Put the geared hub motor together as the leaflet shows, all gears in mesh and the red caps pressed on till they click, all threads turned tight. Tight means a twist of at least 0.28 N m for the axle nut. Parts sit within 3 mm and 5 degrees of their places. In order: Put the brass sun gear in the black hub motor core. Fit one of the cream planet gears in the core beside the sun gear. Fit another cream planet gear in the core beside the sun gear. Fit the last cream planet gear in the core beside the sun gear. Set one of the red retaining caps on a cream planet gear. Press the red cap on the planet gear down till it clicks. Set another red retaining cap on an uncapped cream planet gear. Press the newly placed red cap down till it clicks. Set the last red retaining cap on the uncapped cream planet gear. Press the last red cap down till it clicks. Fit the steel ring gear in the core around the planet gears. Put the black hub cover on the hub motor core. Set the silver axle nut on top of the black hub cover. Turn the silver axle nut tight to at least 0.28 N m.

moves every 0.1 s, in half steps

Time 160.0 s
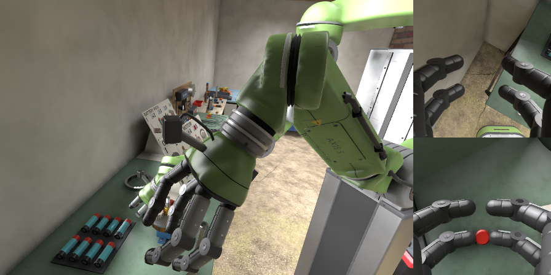C521 R449639410451584524543500590009t518487630i518512630m482514630r482486630e550567423 L494554299446582481466500594040t519528646i518472647m482472647r482528646e590543334

Ri500502501r500501501
R501494503
R502482501m500498501r500502501
R504452495499496502500
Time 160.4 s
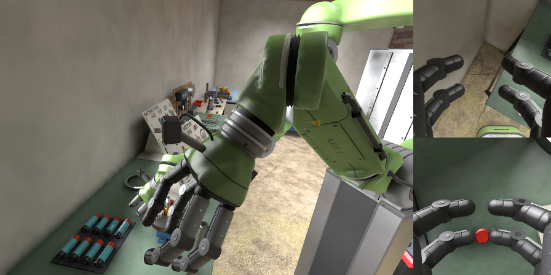C521 R449636410450584524543500590011t518486631i518513630m482515632r482485632e550568423 L494554299446582481466500594040t519528646i518472647m482472647r482528646e590543334

R507424486499492502500
R517410472500486500500m500497499r500503499
R528410459500480500500r500503498
R540418449500476500500m500497498
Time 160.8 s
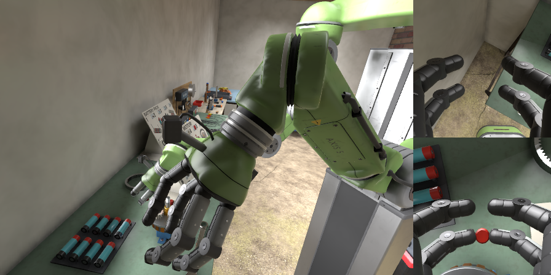C521 R453619403447583517532501595011t518486631i518513630m482514632r482486632e556567424 L494554299446582481466500594040t519528646i518472647m482472647r482528646e590543334

R550430440500474500500r500503498
R558456432500474500500r500503498
R560484431501476498500m500497498
R542512452501484498500m500496498r500504498
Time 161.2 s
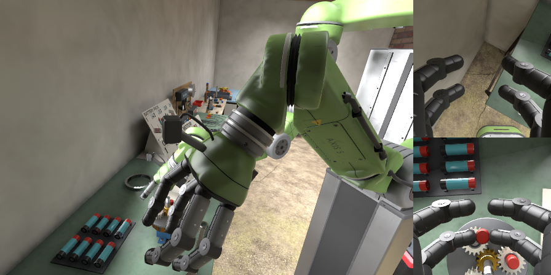C521 R464611390445583508515500599011t518486631i518513630m482514631r482486631e564568424 L494554299446582481466500594040t519528646i518472647m482472647r482528646e590543334

R520526475500492500500r500504498
R507524494m500496498
hold
Rm500496497r500504497
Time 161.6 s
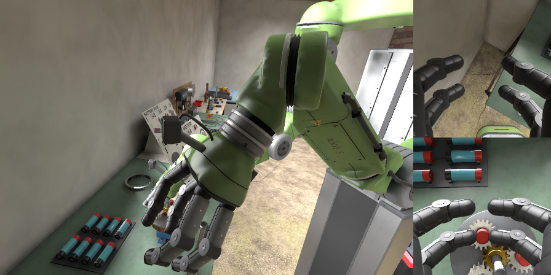C521 R465615388445583507513500599011t518486631i518513630m482514631r482486631e565569424 L494554299446582481466500594040t519528646i518472647m482472647r482528646e590543333

hold
hold
Rr500505498
Rm500495498
R502500501
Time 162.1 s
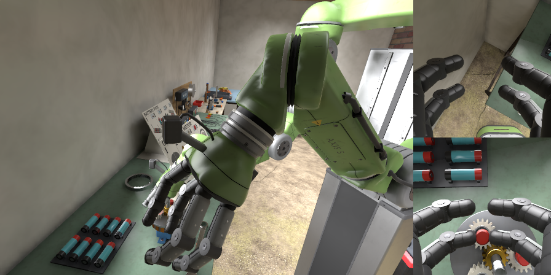C521 R466615388445583507513500599011t518486631i518513630m482514630r482486630e565569424 L494554299446582481466500594040t519528646i518472647m482472647r482528646e590543334

R501502498
R501506498
R500508500
R502508501
